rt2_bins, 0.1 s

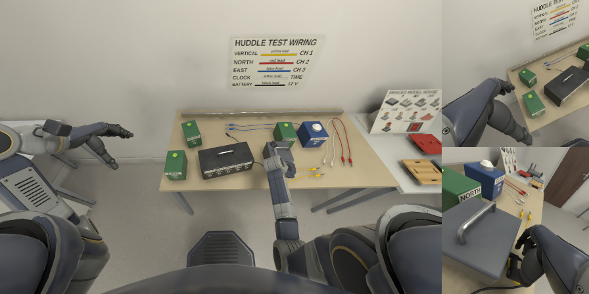R 465 -331 49, 29 0 -96, 2 -100 0, 10, tips 17 28 107, 18 63 108, 6 44 68, -10 42 59, -22 40 54. L 373 302 389, 0 -34 -94, -100 1 0, 96, tips 15 12 123, 21 -106 124, 4 -106 125, -13 -107 122, -28 -104 102. Base. Camera 106 -1 766, 58 -1 -81, -2 -100 0

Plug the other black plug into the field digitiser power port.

0 126 128 137 128 125 128 235 128 128 128 128 128 128 128 128 129 128 128 128 128 128 129 128 128 128 128 128 128 0 128 128 128 128 128 128 128 128 128 128 128 128 128 128 128 128 128 128
